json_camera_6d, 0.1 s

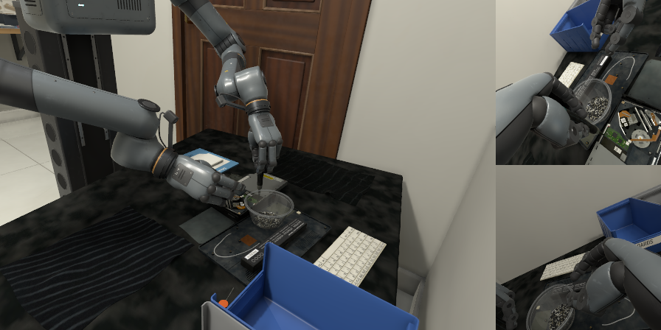R -31 45 648, 69 28 67, 55 39 -73, 8, tips 17 29 123, 25 64 125, 6 44 75, -13 40 67. L 32 4 773, -3 89 45, -41 -42 81, 8, tips 16 -34 123, 24 -58 124, 6 -59 124, -14 -43 56. Base. Camera 960, 7 -90 -44
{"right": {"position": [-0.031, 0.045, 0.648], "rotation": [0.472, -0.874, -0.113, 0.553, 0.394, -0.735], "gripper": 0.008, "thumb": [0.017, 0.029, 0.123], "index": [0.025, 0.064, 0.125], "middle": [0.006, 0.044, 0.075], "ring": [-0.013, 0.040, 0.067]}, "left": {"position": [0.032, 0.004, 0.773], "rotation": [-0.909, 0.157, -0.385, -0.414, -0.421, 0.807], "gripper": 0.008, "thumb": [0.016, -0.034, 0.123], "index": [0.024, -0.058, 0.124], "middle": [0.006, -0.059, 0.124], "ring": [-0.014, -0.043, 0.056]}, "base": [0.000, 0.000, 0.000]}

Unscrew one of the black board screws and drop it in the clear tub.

{"right": {"position": [-0.031, 0.046, 0.647], "rotation": [0.472, -0.874, -0.114, 0.553, 0.394, -0.734], "gripper": 0.008, "thumb": [0.017, 0.029, 0.123], "index": [0.025, 0.064, 0.125], "middle": [0.006, 0.044, 0.074], "ring": [-0.013, 0.040, 0.066]}, "left": {"position": [0.033, 0.003, 0.772], "rotation": [-0.999, -0.033, -0.027, -0.010, -0.430, 0.903], "gripper": 0.000, "thumb": [0.022, -0.070, 0.106], "index": [0.022, -0.038, 0.114], "middle": [0.006, -0.040, 0.113], "ring": [-0.013, -0.042, 0.057]}, "base": [0.000, 0.000, 0.000]}
